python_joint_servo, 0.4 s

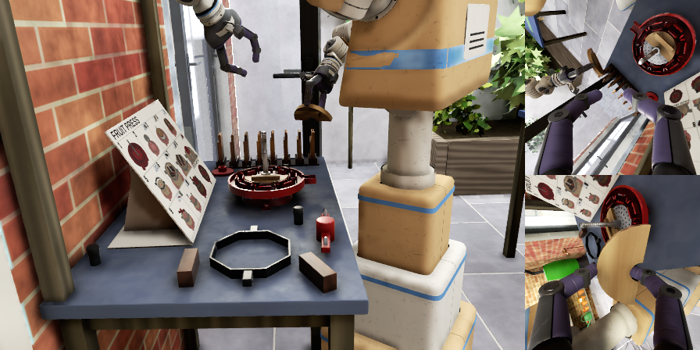R joints 91 46 -116 119 -20 10 -113, 317 -70 221, -5 78 -62, 1 -62 -78, 38, tips 0 -26 145, 0 28 146. L joints 122 59 -111 119 -44 36 59, 340 171 366, -3 -68 -73, 32 69 -65, 28, tips 0 23 146, 0 -22 147. Torso joints 593. Base. Camera -322 982 441, 59 -74 -32, -80 -60 -5
right.servo_j([1.588, 0.809, -2.019, 2.074, -0.358, 0.178, -1.966])
right.gripper.move(0.038)
right.move_thumb(0.000, -0.026, 0.145)
right.move_index(0.000, 0.028, 0.146)
left.servo_j([2.129, 1.027, -1.941, 2.082, -0.772, 0.624, 1.026])
left.gripper.move(0.028)
left.move_thumb(0.000, 0.023, 0.146)
left.move_index(0.000, -0.022, 0.147)
torso.move(0.593)
base.move(0.000, 0.000, 0.000)

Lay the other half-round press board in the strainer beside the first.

right.servo_j([1.496, 0.843, -1.894, 1.934, -0.127, 0.531, -2.118])
right.gripper.move(0.023)
right.move_thumb(0.000, 0.005, 0.132)
right.move_index(0.000, -0.018, 0.122)
left.servo_j([1.821, 1.029, -1.892, 1.918, -0.348, 0.782, 1.014])
